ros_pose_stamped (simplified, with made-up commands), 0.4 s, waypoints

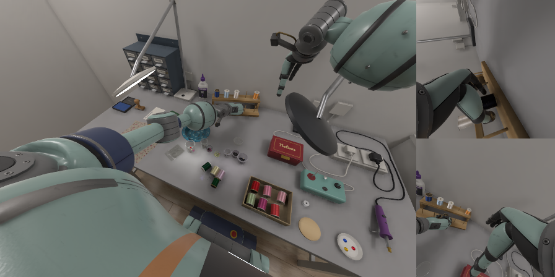R 656 -16 326, 0 0 -100, 100 0 0, 96, tips 15 -12 123, 21 106 124, 4 106 125, -13 107 122. L 811 165 39, 83 28 -48, -32 95 0, 29, tips 15 -17 124, 15 -78 126, 6 -43 70, -10 -40 62. Camera 118 32 601, 56 26 -78, 42 -91 -1
right_pose: {position: {x: 0.6562, y: -0.0160, z: 0.3262}, orientation: {x: -0.708, y: -0.706, z: 0.000, w: 0.000}}
right_gripper: {position: 0.0960}
right_thumb: {thumb_x: 0.0149, thumb_y: -0.0120, thumb_z: 0.1231}
right_index: {index_x: 0.0211, index_y: 0.1056, index_z: 0.1242}
right_middle: {middle_x: 0.0039, middle_y: 0.1063, middle_z: 0.1253}
right_ring: {ring_x: -0.0126, ring_y: 0.1067, ring_z: 0.1216}
left_pose: {position: {x: 0.8111, y: 0.1654, z: 0.0392}, orientation: {x: -0.142, y: 0.849, z: 0.081, w: 0.502}}
left_gripper: {position: 0.0286}
left_thumb: {thumb_x: 0.0146, thumb_y: -0.0169, thumb_z: 0.1244}
left_index: {index_x: 0.0148, index_y: -0.0777, index_z: 0.1257}
left_middle: {middle_x: 0.0062, middle_y: -0.0433, middle_z: 0.0699}
left_ring: {ring_x: -0.0098, ring_y: -0.0396, ring_z: 0.0624}

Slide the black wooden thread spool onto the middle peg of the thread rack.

right_pose: {position: {x: 0.6562, y: -0.0161, z: 0.3261}, orientation: {x: -0.708, y: -0.707, z: -0.001, w: 0.000}}
left_pose: {position: {x: 0.8055, y: 0.1514, z: 0.0405}, orientation: {x: -0.143, y: 0.850, z: 0.081, w: 0.501}}
left_gripper: {position: 0.0293}
left_thumb: {thumb_x: 0.0148, thumb_y: -0.0160, thumb_z: 0.1244}
left_index: {index_x: 0.0144, index_y: -0.0775, index_z: 0.1257}
left_middle: {middle_x: 0.0063, middle_y: -0.0433, middle_z: 0.0737}
left_ring: {ring_x: -0.0098, ring_y: -0.0399, ring_z: 0.0659}
